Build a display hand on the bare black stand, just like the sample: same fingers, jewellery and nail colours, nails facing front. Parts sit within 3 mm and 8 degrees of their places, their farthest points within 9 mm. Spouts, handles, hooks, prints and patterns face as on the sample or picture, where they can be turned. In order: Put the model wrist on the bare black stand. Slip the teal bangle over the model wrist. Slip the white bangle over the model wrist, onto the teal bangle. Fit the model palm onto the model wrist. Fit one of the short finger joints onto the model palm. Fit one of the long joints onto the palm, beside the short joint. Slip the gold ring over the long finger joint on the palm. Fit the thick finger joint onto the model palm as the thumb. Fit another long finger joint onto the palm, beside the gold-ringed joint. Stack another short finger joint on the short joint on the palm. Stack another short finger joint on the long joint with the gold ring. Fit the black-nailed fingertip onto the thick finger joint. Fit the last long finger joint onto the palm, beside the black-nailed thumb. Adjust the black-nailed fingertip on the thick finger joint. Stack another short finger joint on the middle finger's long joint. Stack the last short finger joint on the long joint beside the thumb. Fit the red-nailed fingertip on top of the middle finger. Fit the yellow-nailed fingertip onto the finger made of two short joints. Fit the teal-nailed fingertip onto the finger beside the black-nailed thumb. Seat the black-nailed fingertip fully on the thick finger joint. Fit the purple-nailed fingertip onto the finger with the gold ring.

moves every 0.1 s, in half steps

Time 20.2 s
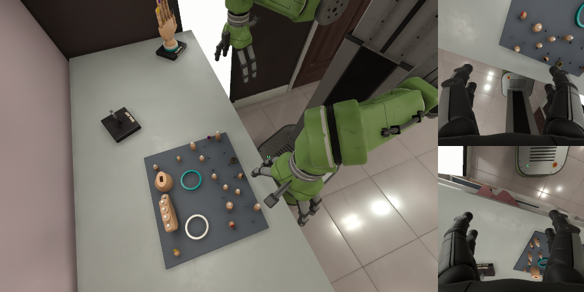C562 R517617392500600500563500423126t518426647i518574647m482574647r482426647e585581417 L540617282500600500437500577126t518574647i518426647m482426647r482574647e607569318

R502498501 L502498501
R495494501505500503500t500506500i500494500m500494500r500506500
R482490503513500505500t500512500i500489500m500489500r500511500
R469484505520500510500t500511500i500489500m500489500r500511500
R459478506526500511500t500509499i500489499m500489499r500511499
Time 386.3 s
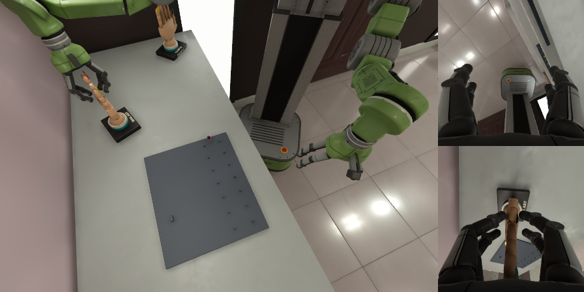C562 R402621367513598483569503572022t519485646i518522647m482528647r482472646e465560409 L581634306500600500403500525126t518574647i518426647m482426647r482574647e612594373

Rt500497501i500505500
Rt500500501i500503500
hold
hold
hold
R505478503t500492500i500499499m500496500r500503500
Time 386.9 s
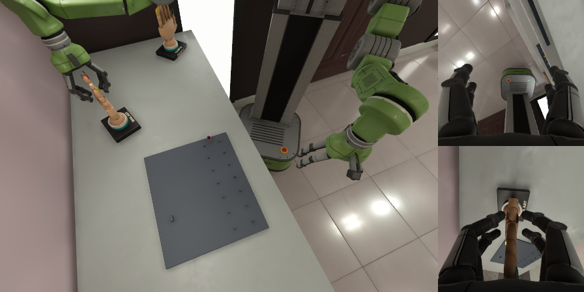C562 R402620367513598483569503572027t519483647i518526647m482528647r482472646e465560409 L581634306500600500403500525126t518574647i518426647m482426647r482574647e612594373

R505458503t500491500m500497500
R503442502i500499500
R506432501
R506426501
R505428503
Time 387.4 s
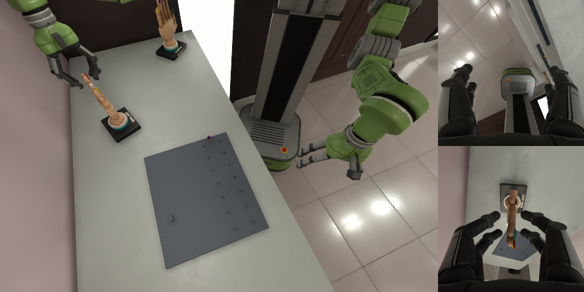C562 R402604367513598483569504572034t519475647i518525647m482525646r482475646e464556409 L581634306500600500403500525126t518574647i518426647m482426647r482574647e612594373

R502428504e490466497 Le499496497
R506432501500502500500e493470496
R526454483502514501500
R551478465504526500500
R565496457505534499500e542532476 Le499502497
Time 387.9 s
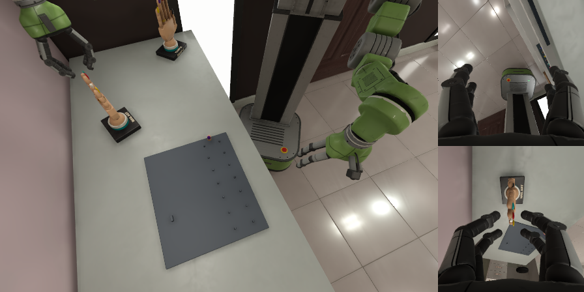C562 R408593362510598483578503563034t519475647i518525647m482525646r482475646e466554407 L580634306500600500403500525126t518574647i518426647m482426647r482574647e612593373

R564498459504538500500
R565502464504538500500
R566504467504538500500
R564506471504538500500
R566508472504540500500
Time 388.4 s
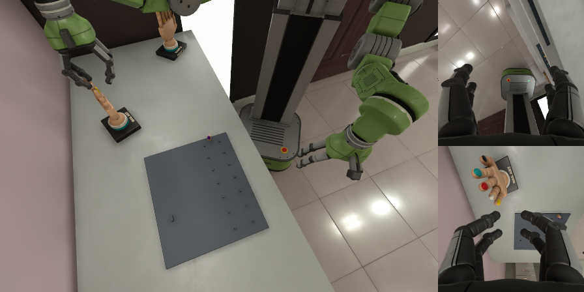C562 R424594353503599485595502531034t519475647i518525647m482525646r482475646e479564402 L581634306500600500403500525126t518574647i518426647m482426647r482574647e612593373

R567510473504540500500
R566510474503538499500
R567512477502538501500
R568512480502538501500
R569514483502538501500
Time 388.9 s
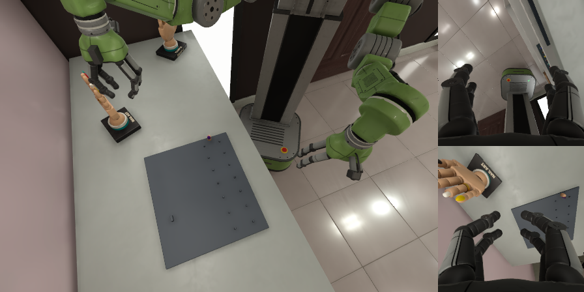C562 R441598346496599487600504496034t519475647i518525647m482525646r482475646e492571401 L581634306500600500403500525126t518574647i518426647m482426647r482574647e612593373

R568516484499538502500
R568520487499540502500
R567522489499540502500
R568524491499538502500
R568524491499538502500
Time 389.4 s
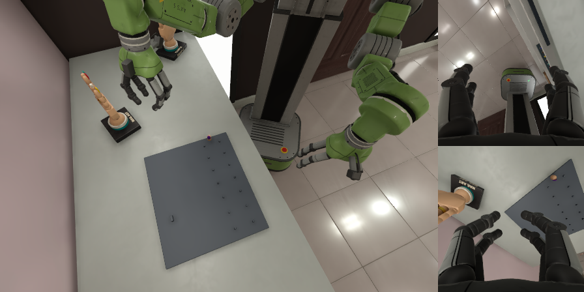C562 R458604342489599489592506461034t519475647i518525647m482525646r482475646e505580402 L581634306500600500403500525126t518574647i518426647m482426647r482574647e612593373

R567526493499540502500
R566530495496540502500
R564534498496538502500
R561534499496538502500
R558538500496538502500
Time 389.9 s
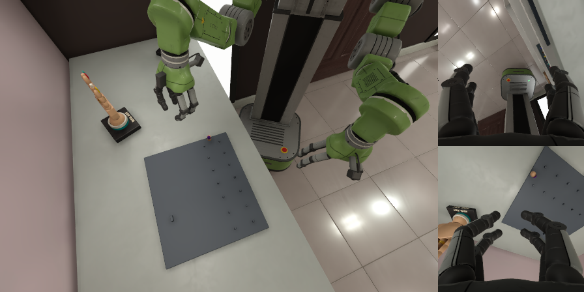C562 R474612341482598491572506431034t519475647i518525647m482525646r482475646e516590405 L581634306500600500403500525126t518574647i518426647m482426647r482574647e612593373

R557542501495538504500
R555546502493538503500
R549548504493538503500
R542554504493540503500
R537558504493538503500
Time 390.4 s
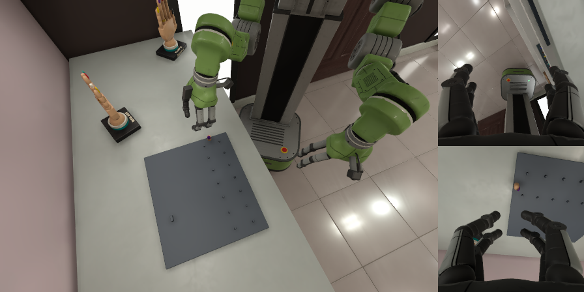C562 R486626341476597493543504410034t519475647i518525647m482525646r482475646e525602409 L581634306500600500403500525126t518574647i518426647m482426647r482574647e612593373

R528558503492538505500
R521558503492536505500
R512550503493528503500
R506538501495518501500
R503524502496510500500
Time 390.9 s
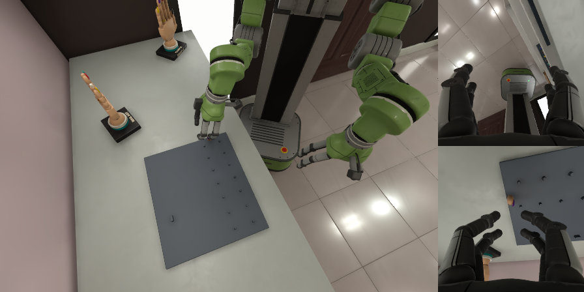C562 R490639342471596494520500402034t519475647i518525647m482525646r482475646e529609413 L581634306500600500403500525126t518574647i518426647m482426647r482574647e612593373

R503514502
hold
R501500503
hold
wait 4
R497498501
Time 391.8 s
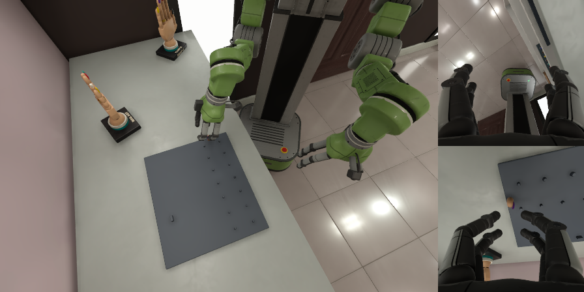C562 R490640342471596494519500402034t519475647i518525647m482525646r482475646e529609414 L581634306500600500403500525126t518574647i518426647m482426647r482574647e612593373

Re501482505
hold
hold
R501518503
R501536503502500501500
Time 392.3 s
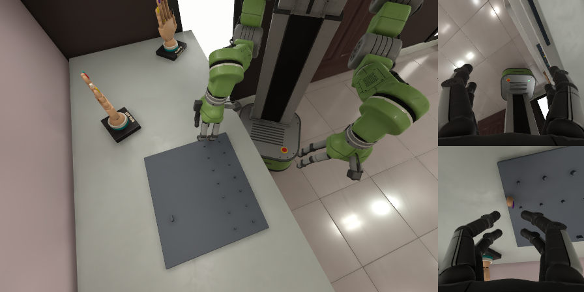C562 R490642342471596494519500402034t519475647i518525647m482525646r482475646e529609414 L581634306500600500403500525126t518574647i518426647m482426647r482574647e612593373

R501548503
R500546500
R501532503
R501516503
hold
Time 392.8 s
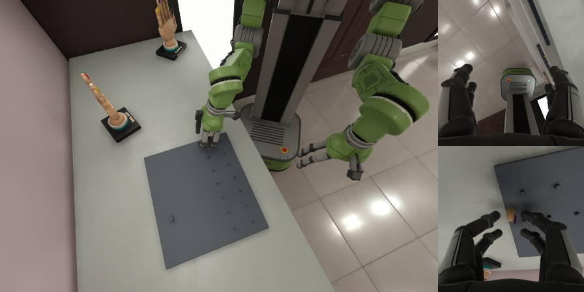C562 R489652342471596495519501402034t519475647i518525647m482525646r482475646e530611417 L581634306500600500403500525126t518574647i518426647m482426647r482574647e612593373

hold
hold
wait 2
R502498501t500505500i500494500m500495500r500505500
hold
R502500501t500505500i500494500m500495500
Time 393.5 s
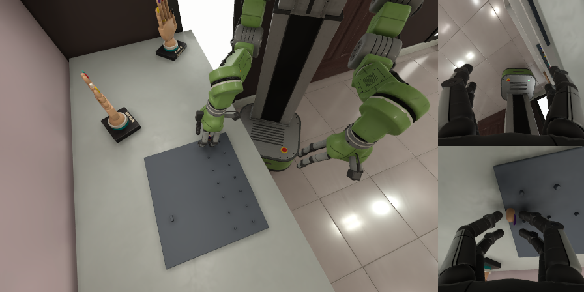C562 R490652342471596495519500402026t519479647i518520647m482521646r482479646e530611417 L581634306500600500403500525126t518574647i518426647m482426647r482574647e612593373

Rt500505500i500494500m500495500r500505500
R502498501t500505500i500494500m500495500r500505500
Rt500505500i500494500m500495500
Rt500505500i500494500m500495500r500505500
Rt500505500i500494500m500495500r500505500
